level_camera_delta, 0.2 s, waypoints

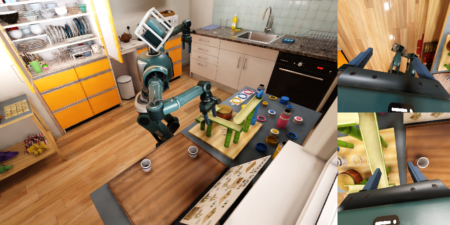R 211 665 768, 24 95 -19, -64 1 -76, 73. L 130 508 1552, 1 100 0, 37 -1 -93, 110. Base. Camera 896, -4 62 79, 100 6 0

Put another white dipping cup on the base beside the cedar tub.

R461513470496500495500 L500500499 B500500500
